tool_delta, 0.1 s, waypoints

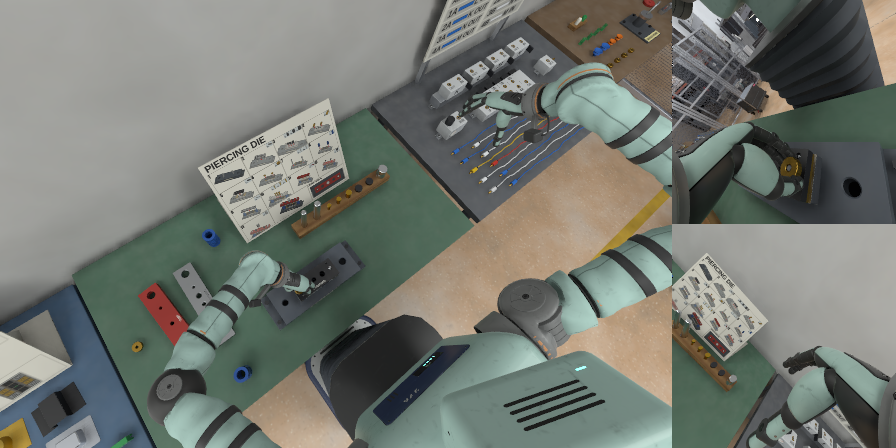R 362 540 446, 0 100 0, -61 0 79, 81, tips 13 -10 103, 20 89 104, 5 90 105. L -33 912 147, 0 100 0, -100 0 8, 22, tips 13 -22 105, 21 -57 106, 5 -57 105. Base. Camera 1844, 8 93 36, 100 -8 0

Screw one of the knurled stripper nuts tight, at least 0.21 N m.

R500500500500500500500t500500500i500500500m500500500 L499500499500500551485t500494499i499506499m500501500 B500499500
